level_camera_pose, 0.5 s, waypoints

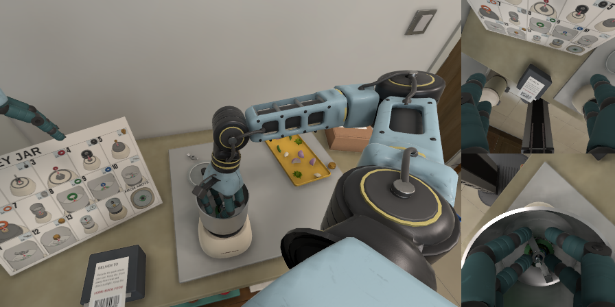R -27 485 278, -12 97 -20, -81 2 58, 13, tips 19 -14 131, 19 15 131, -19 15 131, -19 -15 131. L -381 278 279, 0 100 0, 69 0 72, 112, tips 19 66 131, 19 -66 131, -19 -66 131, -19 66 131. Base. Head -46 46. Camera 659, 0 72 69, 100 0 0
R493621320488597480419502558013t500500500i500500500m500500500r500500500 L405569320500600500569500572112t500500500i500500500m500500500r500500500 B500500500 E500500

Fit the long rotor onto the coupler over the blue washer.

R492611321488598482420501560024t500495500i500504500m500504500r500496500 L405570320
